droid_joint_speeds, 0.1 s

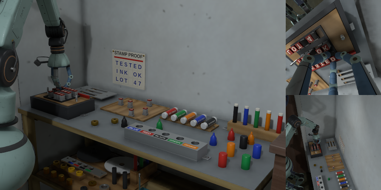R joints -39 25 107 -13 43 9, 350 285 86, 0 -6 -100, 76 64 -4, 16, tips 0 -17 147, 12 7 146, -15 8 147. Torso joints 239. Base. Camera -409 -1071 517, 65 70 -29, 74 -68 1

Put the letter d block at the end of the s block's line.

[0.00, 0.00, 0.00, 0.00, 0.00, 0.00, 0.84, 0.000, 0.000, 0.000, 0.000, 0.000, 0.000, 0.000, 0.000, 0.000, 0.000, 0.000, 0.000, 0.00]
